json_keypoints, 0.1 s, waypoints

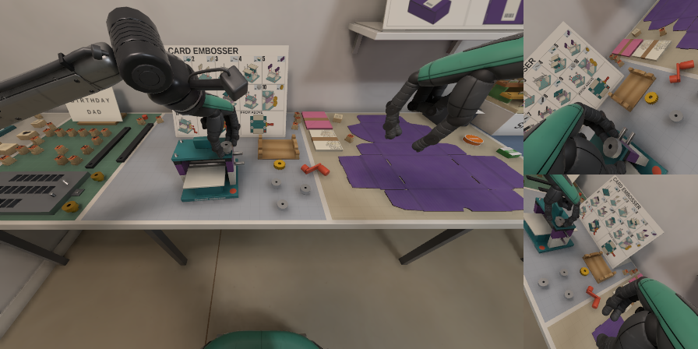R 431 -229 233, 0 0 -100, 88 48 0, 24, tips 15 27 125, 23 66 126, 6 67 126, -10 41 66, -21 39 59. L 519 81 147, -1 0 -100, -94 34 1, 31, tips 15 -25 124, 24 -70 126, 6 -71 126, -10 -40 65, -22 -40 59. Base. Head 0 32. Camera 199 0 388, 69 0 -72, 0 -100 0
{"right": {"points": [431.0, -228.8, 353.2, 411.7, -239.5, 233.2, 450.4, -218.3, 233.2], "thumb": [14.8, 27.2, 124.8], "index": [23.5, 66.0, 125.6], "middle": [6.2, 66.5, 125.8], "ring": [-9.9, 40.7, 66.2], "little": [-20.9, 39.0, 59.2]}, "left": {"points": [519.3, 81.3, 267.3, 494.8, 89.9, 147.4, 542.5, 72.6, 147.2], "thumb": [15.3, -24.8, 124.5], "index": [23.8, -70.2, 125.6], "middle": [6.2, -70.8, 125.6], "ring": [-9.7, -40.0, 65.5], "little": [-21.7, -39.8, 59.0]}, "base": [0.0, 0.0, 0.000], "head": [-0.001, 0.553]}

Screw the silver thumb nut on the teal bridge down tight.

{"right": {"points": [430.0, -229.5, 353.1, 410.8, -239.6, 233.0, 449.9, -218.3, 233.2], "thumb": [14.8, 26.3, 124.8], "ring": [-10.0, 40.7, 66.4], "little": [-21.3, 38.9, 58.6]}, "left": {"points": [508.7, 67.6, 266.9, 486.6, 76.1, 146.9, 531.2, 60.4, 146.9], "thumb": [16.1, -24.9, 124.5], "index": [23.8, -65.2, 124.6], "middle": [6.4, -68.1, 124.9], "ring": [-9.8, -40.3, 65.0], "little": [-20.8, -39.0, 59.6]}, "base": [0.0, 0.4, 0.000], "head": [0.001, 0.553]}
